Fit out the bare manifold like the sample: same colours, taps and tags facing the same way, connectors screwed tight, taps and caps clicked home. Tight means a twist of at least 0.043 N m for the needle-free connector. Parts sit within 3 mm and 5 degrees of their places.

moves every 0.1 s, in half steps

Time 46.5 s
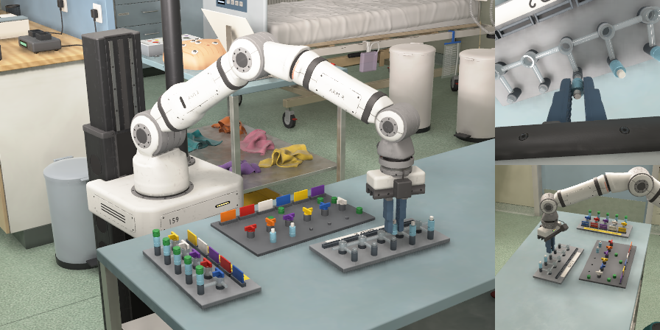C520 R574673625500600500597500523013e504590682

R500516500
R500514500
R500510500
R500506500500504500500
R500504500501524498500
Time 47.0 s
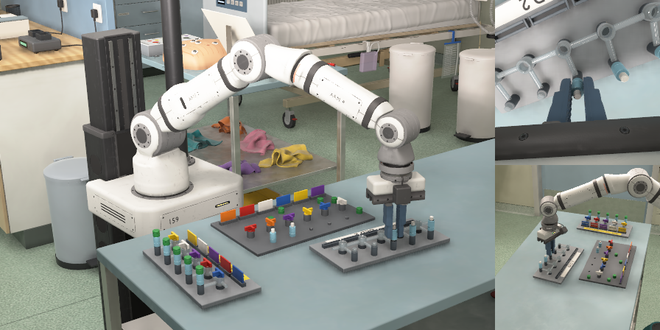C520 R575675625500600500598500520013e505591681

R500504500501548498500
R500504500500576500500
R500504500500594500500
R500504500500602500500
R500504500501606498500
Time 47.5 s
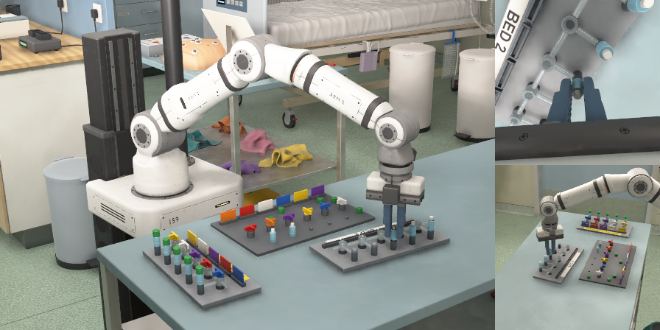C520 R575675625500600500588500452013e504591681

R500504500501606498500
R500504500500604500500
R500504500500604500500
R500504500501606498500
R500504500501606498500
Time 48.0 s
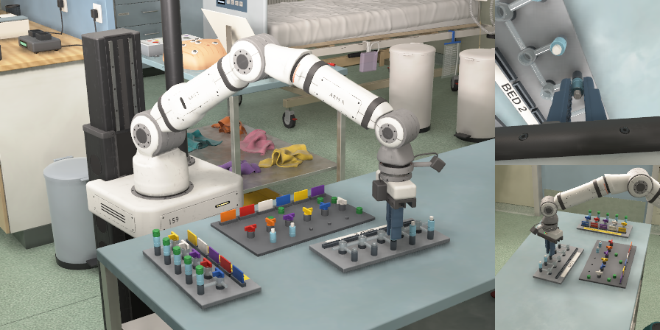C520 R575675625500600500511500401013e504591681

R500502500500606500500
R500502500500606500500
R500502500501604498500
R500502500501604498500
R500502500501604498500
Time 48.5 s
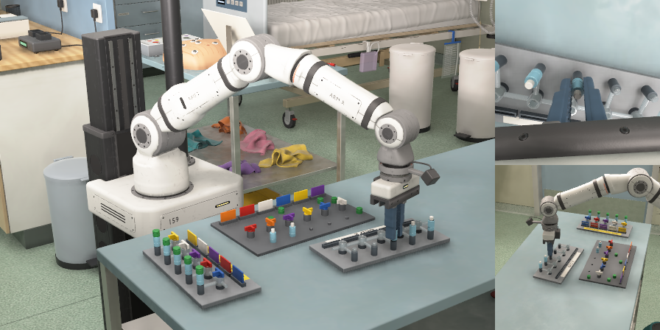C520 R575676625500600500424500435013e504591681

R500502500500606500500
R500502500500606500500
R500502500501604498500
R500502500501604498500
R500502500500604500500
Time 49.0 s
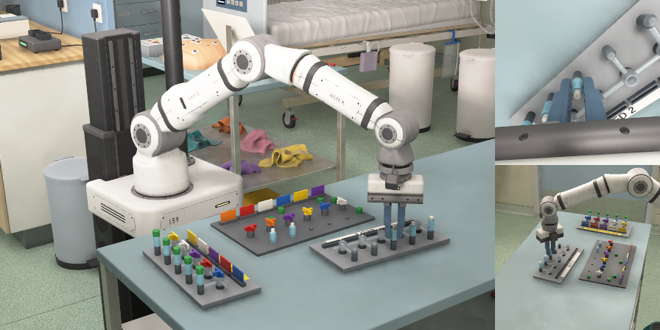C520 R575676625500600500403500525013e504591681

R500502500500604500500
R500502500501604498500
R500502500501604498500
R500500500500604500500
R500500500500600500500
